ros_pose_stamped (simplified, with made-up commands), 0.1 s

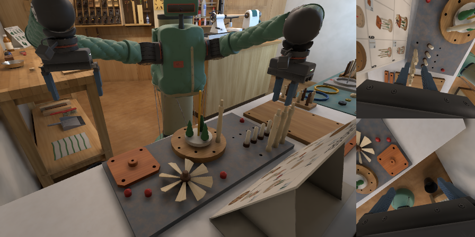R 816 -490 1071, 0 0 -100, 0 -100 0, 110. L 916 117 1025, 0 0 -100, -93 -36 0, 31. Camera 1395 -319 1287, -85 18 -50, 22 98 -2
right_pose: {position: {x: 0.8160, y: -0.4903, z: 1.0710}, orientation: {x: 1.000, y: 0.000, z: -0.001, w: 0.000}}
right_gripper: {position: 0.1100}
left_pose: {position: {x: 0.9162, y: 0.1171, z: 1.0249}, orientation: {x: -0.823, y: 0.568, z: 0.002, w: 0.000}}
left_gripper: {position: 0.0305}

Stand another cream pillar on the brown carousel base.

right_pose: {position: {x: 0.8163, y: -0.4899, z: 1.0710}, orientation: {x: 1.000, y: 0.000, z: -0.001, w: 0.000}}
left_pose: {position: {x: 0.9159, y: 0.1177, z: 1.0206}, orientation: {x: -0.823, y: 0.568, z: 0.002, w: 0.001}}
